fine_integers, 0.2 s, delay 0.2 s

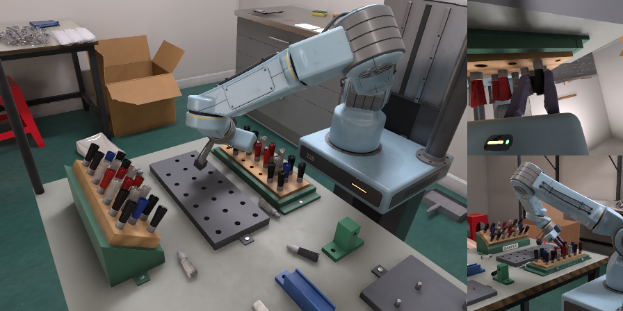R 440 -99 861, -58 -33 -75, 47 -88 3, 25. Base. Camera 879 525 1307, -49 -69 -53, -83 56 3
44004,-9865,86088,26865,6518,-10118,2531,0,0,0

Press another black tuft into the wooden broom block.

44202,-10130,87028,26868,6520,-10138,2530,-1,-2,-3
